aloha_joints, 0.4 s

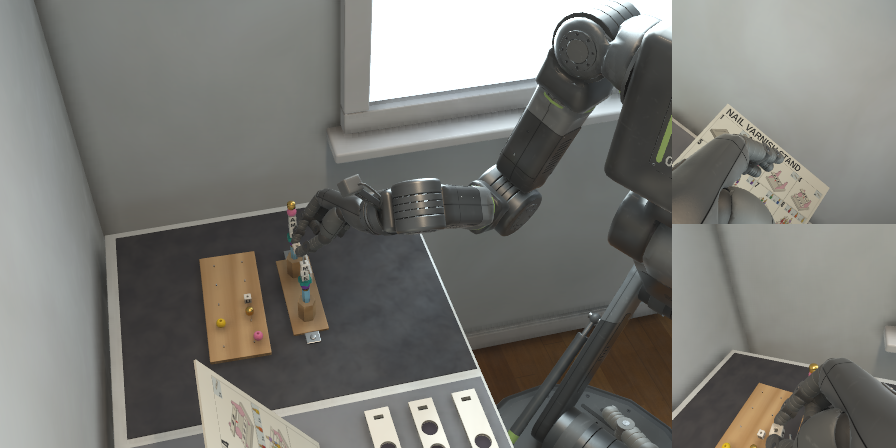R joints 6 12 2 122 -41 -104 111, 397 -426 188, 60 -30 -74, -44 -90 1, 1, tips 15 36 124, 16 59 125, 6 44 67, -10 41 59, -22 41 53. L joints 31 29 -10 105 83 -56 51, 510 106 387, -5 -98 -17, -100 5 1, 96, tips 15 12 123, 21 -106 124, 4 -106 125, -13 -107 122, -28 -104 102. Torso joints 354. Base. Camera 944 234 1088, -48 -51 -71, -73 69 0
[0.548, 0.513, -0.183, 1.827, 1.446, -0.981, 0.889, 1.00, 0.015, 0.012, 0.123, 0.021, -0.106, 0.124, 0.004, -0.106, 0.125, -0.013, -0.107, 0.122, -0.028, -0.104, 0.102, 0.102, 0.208, 0.028, 2.128, -0.711, -1.820, 1.929, 0.01, 0.015, 0.036, 0.124, 0.016, 0.059, 0.125, 0.006, 0.044, 0.067, -0.010, 0.041, 0.059, -0.022, 0.041, 0.053, 0.354, 0.000, 0.000, 0.000]

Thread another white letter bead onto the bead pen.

[0.548, 0.513, -0.183, 1.827, 1.446, -0.981, 0.888, 1.00, 0.015, 0.012, 0.123, 0.021, -0.106, 0.124, 0.004, -0.106, 0.125, -0.013, -0.107, 0.122, -0.028, -0.104, 0.102, 0.077, 0.204, 0.038, 2.155, -0.721, -1.829, 1.930, 0.00, 0.016, 0.042, 0.122, 0.017, 0.053, 0.123, 0.006, 0.044, 0.066, -0.010, 0.041, 0.059, -0.021, 0.041, 0.053, 0.354, 0.000, 0.000, 0.000]
